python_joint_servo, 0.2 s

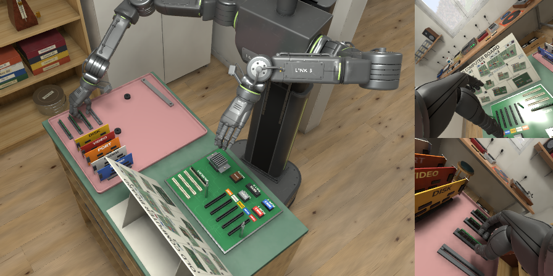R joints 94 66 -121 78 69 -32 45, 579 -479 46, 0 0 -100, 97 -26 0, 18, tips 12 24 104, 20 55 105, 5 54 105, -8 34 55, -18 32 50. L joints 136 37 -118 111 89 -67 73, 515 111 330, 0 0 -100, -100 0 0, 81, tips 13 10 103, 18 -89 104, 3 -90 105, -11 -90 102, -24 -88 86. Torso joints 759. Base. Camera 1150 473 1202, -52 -35 -78, -61 79 4
right.servo_j([1.633, 1.155, -2.114, 1.367, 1.200, -0.560, 0.792])
right.gripper.move(0.018)
right.move_thumb(0.012, 0.024, 0.104)
right.move_index(0.020, 0.055, 0.105)
right.move_middle(0.005, 0.054, 0.105)
right.move_ring(-0.008, 0.034, 0.055)
right.move_little(-0.018, 0.032, 0.050)
left.servo_j([2.375, 0.638, -2.054, 1.944, 1.550, -1.163, 1.279])
left.gripper.move(0.081)
left.move_thumb(0.013, 0.010, 0.103)
left.move_index(0.018, -0.089, 0.104)
left.move_middle(0.003, -0.090, 0.105)
left.move_ring(-0.011, -0.090, 0.102)
left.move_little(-0.024, -0.088, 0.086)
torso.move(0.759)
base.move(0.000, 0.000, 0.000)

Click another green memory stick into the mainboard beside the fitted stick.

right.servo_j([1.598, 1.139, -2.115, 1.344, 1.185, -0.530, 0.813])
right.gripper.move(0.015)
right.move_thumb(0.012, 0.026, 0.104)
right.move_index(0.020, 0.053, 0.105)
right.move_middle(0.005, 0.052, 0.105)
right.move_little(-0.017, 0.032, 0.050)
